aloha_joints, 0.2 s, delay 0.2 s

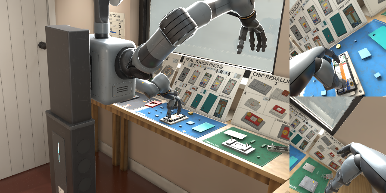R joints 51 133 -31 117 121 -62 18, 466 -421 437, 1 0 -100, 100 0 1, 96, tips 17 -13 122, 29 106 123, 6 107 125, -18 107 121. L joints 53 31 -82 115 18 -95 105, 473 -32 35, 1 0 -100, -98 -19 -1, 34, tips 17 -12 123, 27 -81 125, 6 -44 74, -13 -40 66. Torso joints 642. Base. Camera -720 -1128 667, 63 70 -32, 75 -66 3
[0.918, 0.543, -1.436, 2.001, 0.319, -1.663, 1.837, 0.35, 0.017, -0.012, 0.123, 0.027, -0.081, 0.125, 0.006, -0.044, 0.074, -0.013, -0.040, 0.066, 0.882, 2.315, -0.536, 2.048, 2.115, -1.074, 0.309, 1.00, 0.017, -0.013, 0.122, 0.029, 0.106, 0.123, 0.006, 0.107, 0.125, -0.018, 0.107, 0.121, 0.642, 0.000, 0.000, 0.000]

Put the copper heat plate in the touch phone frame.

[0.922, 0.565, -1.407, 2.052, 0.343, -1.702, 1.821, 0.35, 0.017, -0.012, 0.123, 0.026, -0.081, 0.125, 0.006, -0.044, 0.075, -0.013, -0.040, 0.067, 0.883, 2.317, -0.537, 2.050, 2.115, -1.072, 0.309, 1.00, 0.017, -0.013, 0.122, 0.029, 0.106, 0.124, 0.006, 0.107, 0.125, -0.018, 0.107, 0.121, 0.642, 0.000, 0.000, 0.000]
